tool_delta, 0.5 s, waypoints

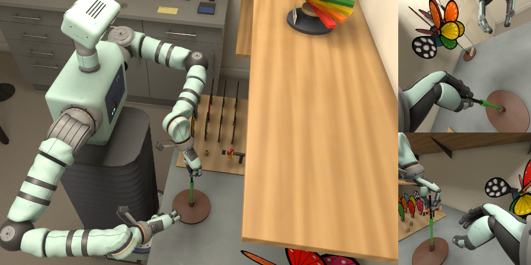R -67 969 493, 14 72 68, 97 -23 4, 26, tips 13 20 104, 20 59 106, 5 58 105. L 8 983 662, -1 100 6, -70 -5 71, 0, tips 11 -30 105, 20 -42 105, 5 -44 104. Base. Camera 1994, 3 75 66, 100 -3 0

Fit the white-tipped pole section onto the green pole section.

R499501500500500500501t500500500i500500500m500500500 L500501503501500500499t502495499i500498501m500498501 B500500500
